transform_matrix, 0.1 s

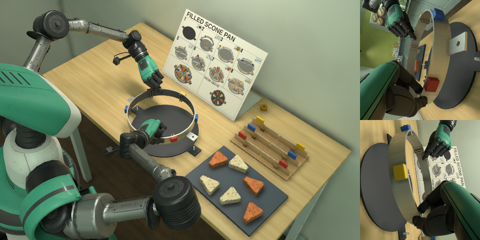R 450 -1 960, 59 -13 -80, 47 86 21, 0, tips 15 41 124, 16 53 125, 6 45 63, -10 43 56, -22 42 51. L 570 225 956, 43 -43 -79, 46 86 -21, 0, tips 15 -41 124, 17 -52 125, 6 -45 63, -10 -43 56, -22 -42 51. Base. Camera 52 -747 2002, 36 56 -75, 85 -52 1
right matrix: -0.659 0.465 0.591 0.450 0.494 0.860 -0.126 -0.001 -0.567 0.209 -0.797 0.960; gripper: 0.000; thumb: 0.015 0.041 0.124; index: 0.016 0.053 0.125; middle: 0.006 0.045 0.063; ring: -0.010 0.043 0.056; little: -0.022 0.042 0.051
left matrix: -0.777 0.457 0.433 0.570 0.271 0.863 -0.426 0.225 -0.569 -0.213 -0.794 0.956; gripper: 0.000; thumb: 0.015 -0.041 0.124; index: 0.017 -0.052 0.125; middle: 0.006 -0.045 0.063; ring: -0.010 -0.043 0.056; little: -0.022 -0.042 0.051
base: 0.000 0.000 0.000

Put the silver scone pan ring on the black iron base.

right matrix: -0.635 0.511 0.579 0.448 0.524 0.836 -0.162 -0.006 -0.567 0.200 -0.799 0.945; thumb: 0.019 0.062 0.115; index: 0.021 0.031 0.115; middle: 0.006 0.045 0.062; ring: -0.010 0.043 0.055
left matrix: -0.764 0.494 0.414 0.578 0.304 0.843 -0.444 0.212 -0.568 -0.214 -0.795 0.943; thumb: 0.021 -0.061 0.116; index: 0.021 -0.031 0.115; little: -0.022 -0.042 0.050
base: 0.000 0.000 -0.001
